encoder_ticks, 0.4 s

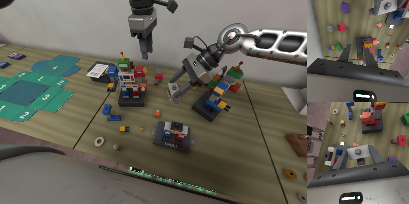R joints 95 35 -100 99 -56 58 -57, 409 -6 162, -20 58 -79, 94 33 0, 63. L joints 114 29 -106 84 -66 85 -46, 492 120 241, 0 -6 -100, -99 13 -1, 41. Torso joints 373. Base. Head 12 54. Camera 112 15 456, 58 12 -81, 21 -98 0
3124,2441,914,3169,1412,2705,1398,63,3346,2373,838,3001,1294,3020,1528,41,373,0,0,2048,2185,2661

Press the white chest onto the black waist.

3109,2420,951,3163,1453,2829,1248,53,3346,2373,837,3001,1294,3020,1528,41,373,0,0,2048,2185,2661
